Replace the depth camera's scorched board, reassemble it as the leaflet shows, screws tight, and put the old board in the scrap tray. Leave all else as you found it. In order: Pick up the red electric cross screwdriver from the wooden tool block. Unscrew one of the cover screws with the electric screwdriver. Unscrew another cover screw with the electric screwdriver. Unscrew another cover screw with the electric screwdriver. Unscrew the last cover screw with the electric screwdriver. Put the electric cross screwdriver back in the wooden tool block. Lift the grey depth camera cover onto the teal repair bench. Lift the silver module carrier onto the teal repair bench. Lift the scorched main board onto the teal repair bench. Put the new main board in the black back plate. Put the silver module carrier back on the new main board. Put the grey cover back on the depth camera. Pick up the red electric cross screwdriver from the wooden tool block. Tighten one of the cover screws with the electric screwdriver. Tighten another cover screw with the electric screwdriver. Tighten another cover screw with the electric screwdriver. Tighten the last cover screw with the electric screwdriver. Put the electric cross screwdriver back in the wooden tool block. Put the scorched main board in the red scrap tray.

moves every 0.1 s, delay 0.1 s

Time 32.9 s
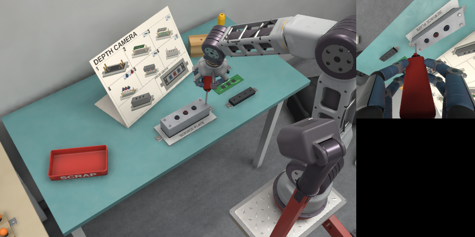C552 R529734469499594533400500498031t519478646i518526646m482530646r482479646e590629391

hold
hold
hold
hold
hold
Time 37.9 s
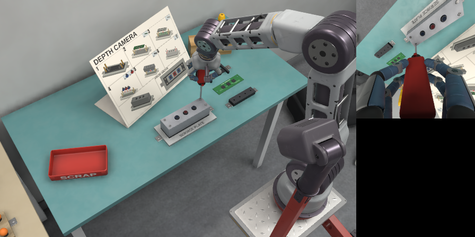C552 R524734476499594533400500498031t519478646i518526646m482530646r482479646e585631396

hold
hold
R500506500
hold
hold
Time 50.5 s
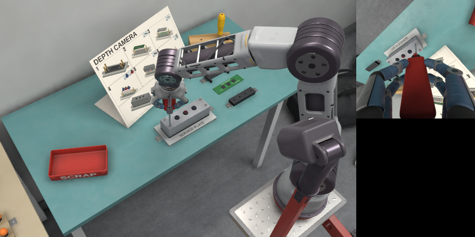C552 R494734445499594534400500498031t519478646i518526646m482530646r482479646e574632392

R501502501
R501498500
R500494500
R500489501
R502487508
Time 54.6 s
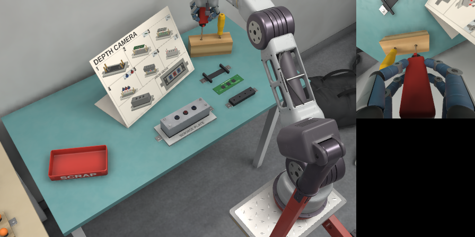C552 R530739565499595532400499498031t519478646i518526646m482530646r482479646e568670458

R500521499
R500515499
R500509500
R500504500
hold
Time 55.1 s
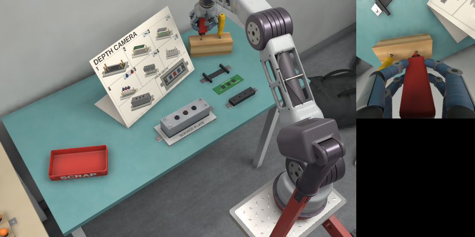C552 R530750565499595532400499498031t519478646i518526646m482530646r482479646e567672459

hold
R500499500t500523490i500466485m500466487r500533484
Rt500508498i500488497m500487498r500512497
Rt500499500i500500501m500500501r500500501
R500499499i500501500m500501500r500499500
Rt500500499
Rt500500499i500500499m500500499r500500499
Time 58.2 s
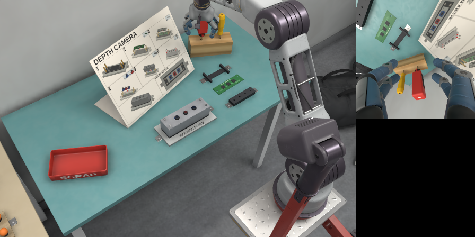C552 R524733532505597524403500523074t518455647i518545646m482545646r482455646e568650437

R489519451495515502500
R489519451495514502500
R489518451495514502500
R488518451495514502500
R488519451495514503500
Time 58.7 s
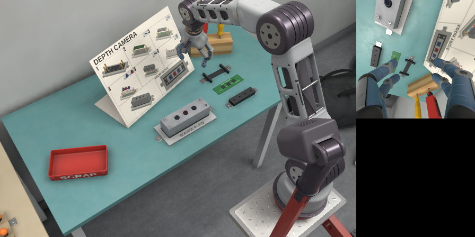C552 R517744504507599514413499549074t518455647i518545646m482545646r482455646e566645426

R488519451495514503500
R489518451495514503500
R489519451495514503500
R490518452496514504500
R490517456496513504500
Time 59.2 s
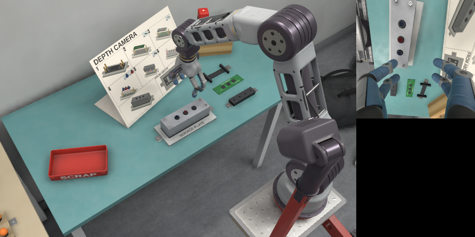C552 R511754477504600505429500570074t518455646i518545646m482545646r482455646e565641417

R492516466497510503500
R495513477498507502500
R498506488498504501500
R499502496
hold
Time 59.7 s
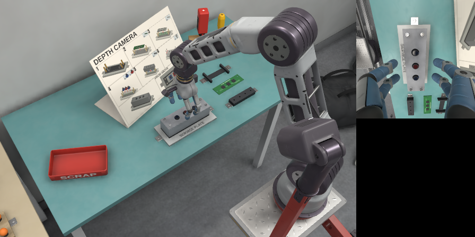C552 R507761460500600500442500581074t518455646i518545646m482545646r482455646e564640412

hold
R500509501
R500518501
R500525501500501500500
R500526500
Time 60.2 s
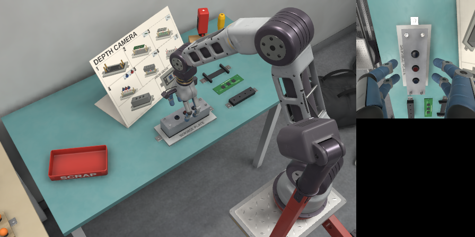C552 R507765461500600499442501581074t518455647i518545646m482545646r482455646e562641414

R500522500
R501515500
R500510500
R500508500
R500505500
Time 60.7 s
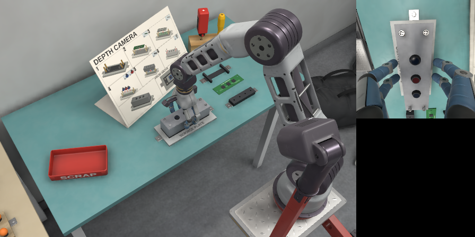C552 R507776461500600499443501582074t518455647i518545646m482545646r482455646e558645418

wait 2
Rt500502500i500498500m500498500r500502500
Rt500505500i500494500m500495500r500506500
Rt500505500
Rt500505500i500495500m500495500r500505500
Rt500505500i500495500m500495500r500505500
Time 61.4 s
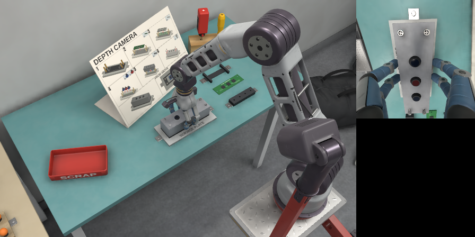C552 R507777461500600500443500582066t518459647i518541646m482541646r482460646e557645418

Rt500505500i500495500m500495500r500505500
Rt500505500i500495500m500495500r500505500
Rt500505500i500495500m500495500r500505500
Rt500505499i500493499m500493499r500507499
Rt500517496i500475494m500475494r500525494
Rt500529491i500459485m500459485r500541485
Rt500533488i500454481m500454481r500545481
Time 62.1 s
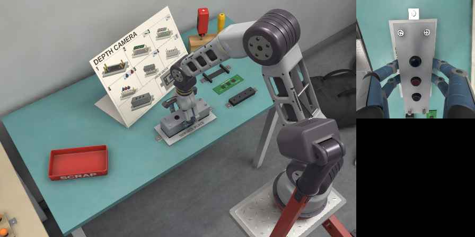C552 R507777461500600500443500582053t518466646i518534646m482535646r482466646e557645418

Ri500455481m500455481
hold
hold
R500496500t500531489
R500493500
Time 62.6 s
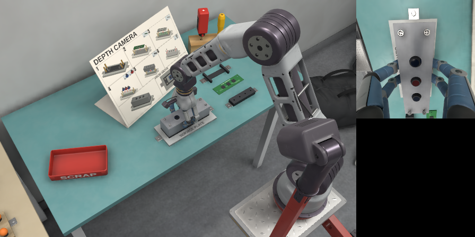C552 R507777461500600500443500582051t518467646i518534646m482534646r482467646e557645418

R500491500
R500489500
R500481500
R500475500
R500473500
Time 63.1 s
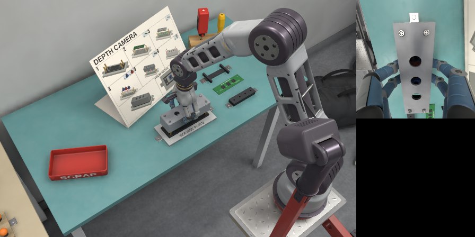C552 R507769461500600500443500582051t518467646i518534646m482534646r482467646e560643416

R500476500
R500485500
hold
hold
R491495495500506500500
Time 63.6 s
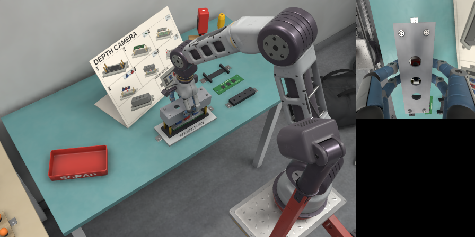C552 R507761461500600500443500582051t518467646i518534646m482534646r482467646e564640412

R481490488500513500500
R470491481500522500500
R461496477500531500500
R456500473500535500500
R455501472500536501500
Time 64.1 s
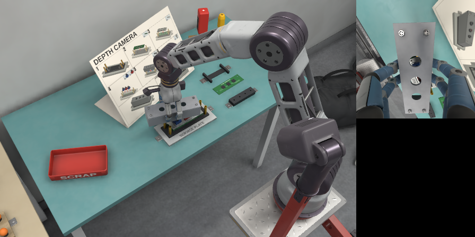C552 R492758452501600500479500598051t518467646i518534646m482534646r482467646e559641409

R454501473499537501500
R455502473499537501500
R455506473499536500500
R459512475499534500500
R473528484500521501500
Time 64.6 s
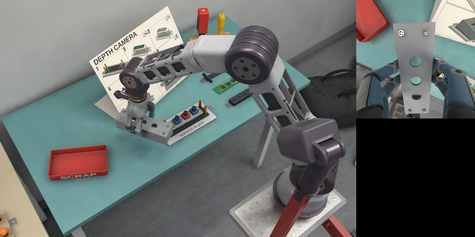C552 R467761437501600500545500589051t518467646i518534646m482534646r482467646e544648406

R489541493500507501500
R497541499
R500531500
R501519500
R500511501
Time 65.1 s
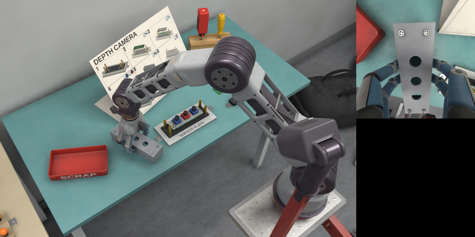C552 R462779434500600500556500583051t518467646i518534646m482534646r482467646e533657407

R500507500
R500507500
R500504500
hold
hold
R501502500t500522493i500462488m500462488r500538488
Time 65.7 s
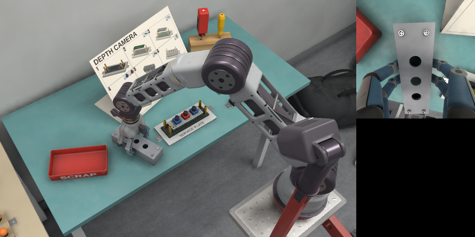C552 R462782434500600500556500583051t518467646i518534646m482534646r482467646e531659408

Rt500511500i500481498m500481498r500519498
Rt500488505i500507505m500507505r500492505
R500503500t500466502i500530503m500530503r500470503
Rt500464499i500538499m500538499r500462499
hold
Rt500489497i500516496m500516496r500484496
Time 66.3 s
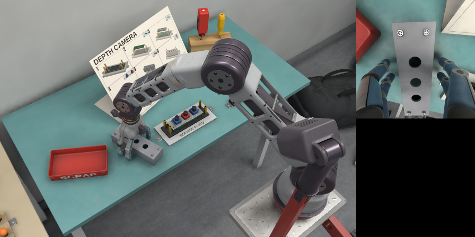C552 R462783434500600500556500583114t518433649i518564650m482564650r482436650e531659408

hold
Rt500497499i500503499
Rt500497500
R500499500t500503500i500499500m500499500r500501500
R500492500t500510500i500495500m500496500r500504500
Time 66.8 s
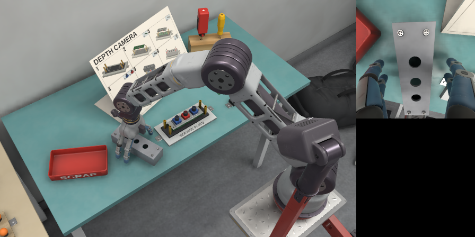C552 R462783434500600500556500583126t518425647i518574647m482573647r482426647e531659408

R500482500t500512500i500492500m500492500r500507500
R501469500t500510500i500490500m500490500r500509500
R502461501t500507500i500490500m500490500r500510500
R512465507500492500500t500506500i500490500m500490500r500510500
R526476516500481500500t500504499i500489499m500490499r500510499
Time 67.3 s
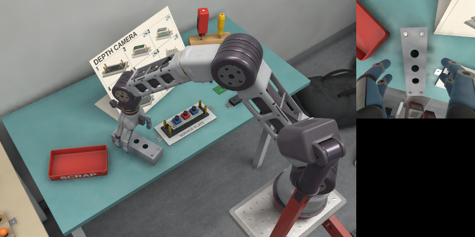C552 R463768435499600500555500584104t518441647i518561647m482561647r482439647e536654406

R537486523501473500500t500505500i500489500m500489500r500510500
R541493525501470499500t500505500i500489500m500489500r500510500
R541498525500469499500t500507500i500489497m500489497r500511499
R541500525500468500500t500507499i500489491m500489492r500511494
R542500525501468499500t500508500i500489487m500489488r500511490
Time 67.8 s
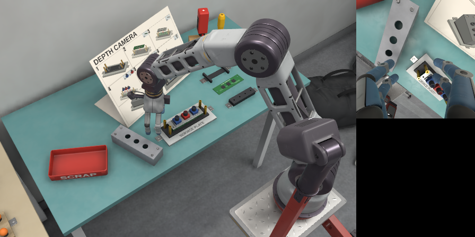C552 R483763447499600500505500600078t518449647i518543645m482544645r482454646e550645408

R541500525501468499500t500508496i500496493m500495493r500510487
R539502524500469499500t500509493i500496493m500496493r500504493
R537504523500472499500t500509490i500497496m500497495r500503494
R529506518501479500500t500505493
R520507512501486500500t500503495
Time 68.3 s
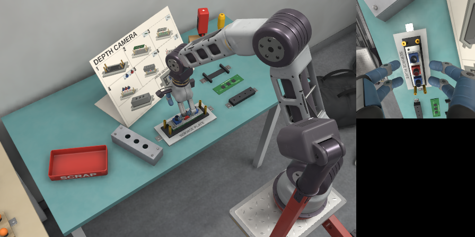C552 R505764460500600500451500587054t518463638i518533632m482533633r482466633e561641412

R510506506500493499500t500502495
R503503502500498499500t500503497i500499499m500499499r500501499
Rt500504501i500493498m500493498r500507498
Rt500501500i500501500m500501500r500500499
Rt500500498m500502501r500499501
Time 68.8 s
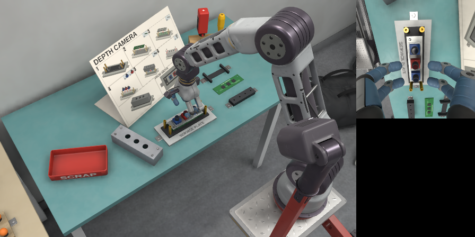C552 R509766462500600500443500582045t518468634i518529630m482529630r482470630e563641414

R500508500i500504501r500497501
R501518500t500500498
R501526500
R500527500
R499522500
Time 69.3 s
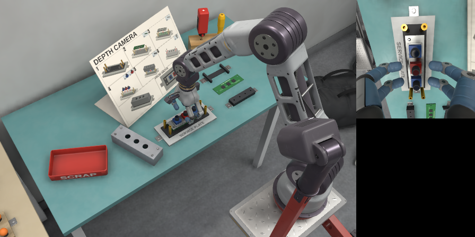C552 R509774462500600500443500582049t518468631i518533631m482533632r482468631e560643417

R500514500
R500510500
R500509500
R500506500
hold
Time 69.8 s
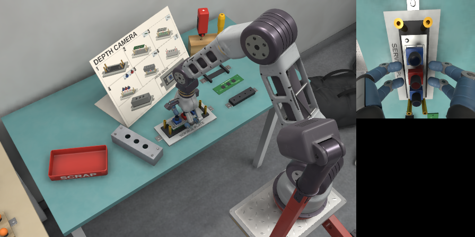C552 R509781462500600500443500582049t518468631i518533631m482533632r482468631e556647420

hold
Rt500503499i500497499m500497499r500502499
Rt500505499i500495499m500495499r500504499
Rr500504499
Rt500504500i500495500m500496500r500505500
Rt500505500i500495500m500495500r500505500
Rt500500501i500495500m500498500r500505500
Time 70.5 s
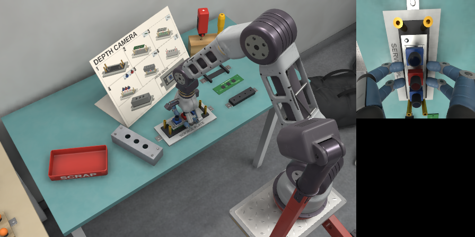C552 R509781462500600500443500582040t518472630i518528631m482528631r482472630e556647421

Rt500501500i500497499m500497499r500503499
Rt500504498i500493497m500492497r500506497
Rt500507496i500490495m500489495r500510495
hold
Rt500503499i500496499m500496499r500504499
Rt500502499i500497499m500497499
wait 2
R500497500
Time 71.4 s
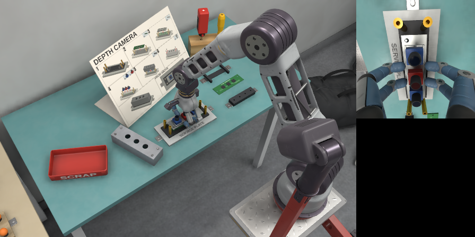C552 R509781462500600500443500582036t518474630i518525630m482526630r482474629e556647420

R500492500
R500490500
R500489500
R500485500
R502480500
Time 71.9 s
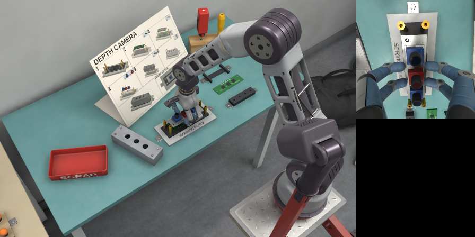C552 R509777462500600500443500582036t518474630i518525630m482526630r482475629e558645419

R510475504
R520473510
R533480517
R543491522
R547498524
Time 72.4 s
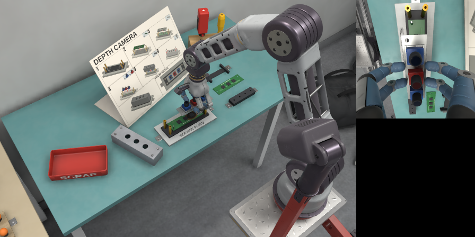C552 R520765467500600500443500582036t518474630i518525630m482526630r482475629e567640415

R548501524
R548501524
R548501524
R548502524501499499500
R547502524
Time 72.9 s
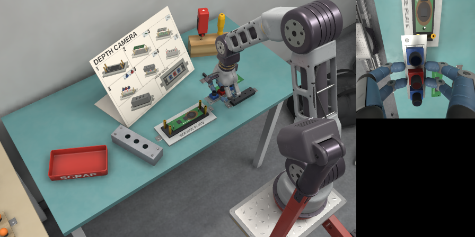C552 R546766480499600500443500582036t518474630i518525630m482526630r482475629e579638419

R547501524
R548502524r500503500
R548502524
R547501524
R547501524
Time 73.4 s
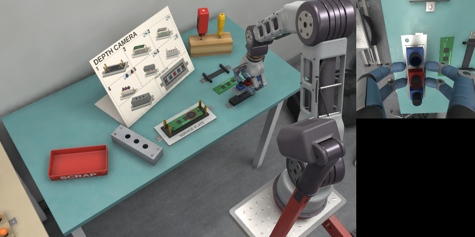C552 R573767493499600500442500582036t518474630i518525630m482526630r482475630e589639425

R548502524
R548502524
R548502524
R547505524
R544510523
